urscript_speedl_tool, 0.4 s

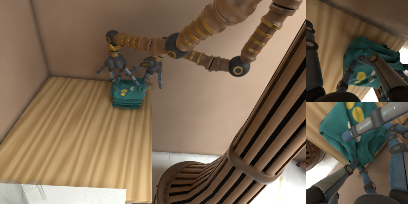R 26 717 1085, -34 94 4, 0 -4 100, 0, tips 0 -6 182, 116 0 177, 0 13 183, -123 0 175. L -145 721 1066, 8 100 3, 39 -6 92, 6, tips 0 13 179, 146 0 158, 0 -12 179, -146 0 158. Camera 827, 7 63 77, 99 -12 0

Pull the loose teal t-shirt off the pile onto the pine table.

speedl(in_tool([-0.011, 0.004, -0.005, -0.03, 0.00, 0.09]), a=5) # right
rq_move(255) # right
set_thumb([0.000, 0.000, 0.000]) # right
set_index([0.000, 0.000, 0.000]) # right
set_middle([0.000, 0.000, 0.000]) # right
set_ring([0.000, 0.000, 0.000]) # right
speedl(in_tool([-0.002, 0.023, 0.002, -0.03, 0.00, -0.02]), a=5) # left
rq_move(233) # left
set_thumb([0.000, 0.014, 0.001]) # left
set_index([0.000, 0.000, 0.000]) # left
set_middle([0.000, -0.013, 0.000]) # left
set_ring([0.000, 0.000, 0.000]) # left
